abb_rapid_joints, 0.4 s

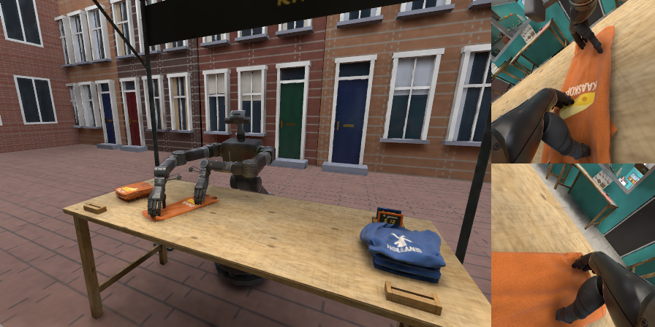R joints 96 23 -92 49 90 -48 -1, 736 -156 17, 1 0 -100, 89 45 1, 90, tips 16 -6 123, 21 96 126, 4 103 126, -12 104 122, -28 101 104. L joints 94 3 -91 94 48 -99 103, 507 -66 18, 1 2 -100, -97 -26 -2, 90, tips 16 5 124, 21 -97 126, 4 -103 125, -12 -104 121, -28 -103 103. Torso joints 183. Base. Camera 1568 746 545, -88 -41 -22, -42 91 0
T_ROB_R: MoveAbsJ [95.9,22.7,-91.6,48.7,90.0,-48.0,-0.9], vmax, fine, tool0;
T_ROB_R: g_MoveTo 90.1;
T_ROB_R: Set_thumb [15.8,-5.8,123.4];
T_ROB_R: Set_index [20.6,95.7,126.3];
T_ROB_R: Set_middle [4.2,103.0,125.8];
T_ROB_R: Set_ring [-12.0,104.0,121.6];
T_ROB_R: Set_little [-27.8,101.3,103.9];
T_ROB_L: MoveAbsJ [93.8,3.2,-91.5,94.0,47.7,-99.1,103.2], vmax, fine, tool0;
T_ROB_L: g_MoveTo 90.1;
T_ROB_L: Set_thumb [16.2,5.2,123.6];
T_ROB_L: Set_index [21.0,-97.1,126.5];
T_ROB_L: Set_middle [4.2,-102.7,125.4];
T_ROB_L: Set_ring [-12.1,-103.5,121.5];
T_ROB_L: Set_little [-27.8,-102.6,103.1];
Set_torso [183.1];
Set_base [0.0,0.0,0.0];

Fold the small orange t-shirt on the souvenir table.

T_ROB_R: MoveAbsJ [97.3,22.9,-91.0,49.2,90.2,-50.2,-0.8], vmax, fine, tool0;
T_ROB_R: g_MoveTo 86.0;
T_ROB_R: Set_thumb [14.8,-3.5,124.4];
T_ROB_R: Set_index [21.5,94.5,126.8];
T_ROB_R: Set_middle [4.1,100.9,124.7];
T_ROB_R: Set_ring [-12.0,100.9,121.6];
T_ROB_R: Set_little [-27.8,100.5,103.8];
T_ROB_L: MoveAbsJ [95.0,3.2,-89.7,94.3,49.4,-100.4,102.1], vmax, fine, tool0;
T_ROB_L: g_MoveTo 83.2;
T_ROB_L: Set_thumb [16.2,4.1,124.1];
T_ROB_L: Set_index [21.1,-93.0,127.8];
T_ROB_L: Set_middle [4.0,-97.5,125.3];
T_ROB_L: Set_ring [-12.1,-101.3,121.5];
T_ROB_L: Set_little [-27.8,-100.4,104.5];
